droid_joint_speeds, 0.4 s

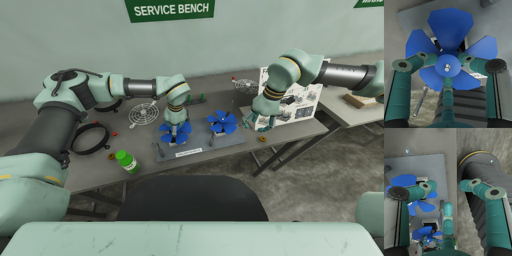R joints 104 53 -103 115 -115 102 50, 444 -260 174, 0 0 -100, -94 35 0, 43, tips 0 -29 146, 26 15 146, -26 15 146. L joints 89 21 -97 104 -133 109 -11, 483 82 101, 8 13 -99, 52 -85 -7, 37, tips 0 26 146, 23 -14 146, -23 -13 146. Torso joints 477. Base. Head 0 52. Camera 103 -1 586, 62 0 -79, 0 -100 0

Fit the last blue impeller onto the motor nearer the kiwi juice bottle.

[0.00, 0.00, 0.00, 0.00, 0.00, 0.00, 0.00, 0.70, 0.000, 0.000, 0.000, 0.000, 0.000, 0.000, 0.000, 0.000, 0.000, -0.01, 0.00, 0.00, 0.00, -0.01, -0.01, 0.01, 0.68, 0.000, 0.024, 0.006, 0.028, -0.015, 0.006, -0.023, -0.015, 0.005, 0.000, 0.000, 0.000, 0.000, 0.00, 0.00]
